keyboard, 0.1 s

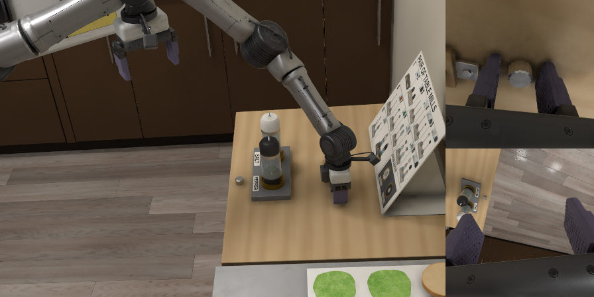R -222 664 1273, 0 100 0, -89 0 -45, 94. L 183 1273 1563, 0 100 0, 2 0 -100, 43. Base. Camera 2127, -6 57 82, 99 11 0

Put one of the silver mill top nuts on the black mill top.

L> x29
